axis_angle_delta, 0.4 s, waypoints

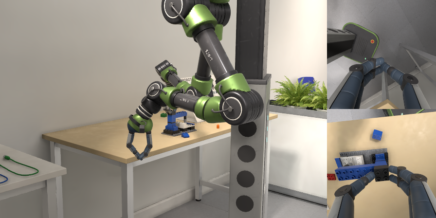R 357 -560 912, 2 4 -100, 43 90 5, 28, tips 0 -22 144, 12 23 146, -12 23 147. L 253 191 882, 0 0 -100, 94 35 0, 0, tips 0 6 144, 12 -3 146, -12 -3 146. Base. Camera -267 1553 1310, 30 -94 -17, -95 -30 0

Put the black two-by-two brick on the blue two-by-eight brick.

right position: -0.5 0.2 3.2; rotation: -0.15 0.04 -0.99 1.0; gripper: 5.5; thumb: 0.0 -1.7 0.1; index: 0.0 1.5 0.0; middle: 0.0 1.6 0.0
left position: 0.0 0.0 0.0; thumb: 0.0 0.0 0.0; index: 0.0 0.2 -0.1; middle: 0.0 0.2 -0.1
base: 0.0 0.0 0.0
